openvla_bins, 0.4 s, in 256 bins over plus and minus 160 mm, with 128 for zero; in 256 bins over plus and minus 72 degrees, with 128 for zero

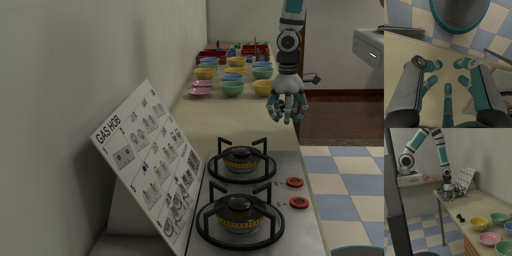R 314 -37 1339, 5 94 34, -72 27 -64, 48, tips 0 -32 146, 30 -10 146, 19 26 146, -19 26 146, -30 -10 146. Base. Camera 521, -4 -93 -35

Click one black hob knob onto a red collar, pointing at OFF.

140 99 200 128 128 128 77 128 128 128 128 128 128 128 128 128 128 128 128 128 128 128 128 128 128
